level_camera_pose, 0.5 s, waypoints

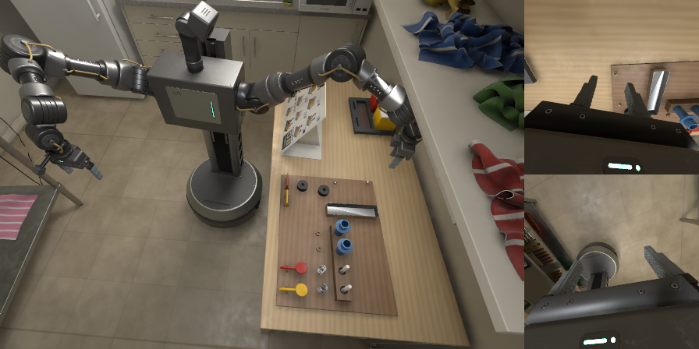R -637 796 516, 0 100 0, -98 0 20, 110. L 516 775 580, 0 100 0, -34 0 -94, 50. Base. Camera 949, 2 84 55, 100 -2 0
R341699379500600500402500520110 L629694395500600500466500406050 B500500500

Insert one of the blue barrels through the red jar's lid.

L597692359500600500482500402050
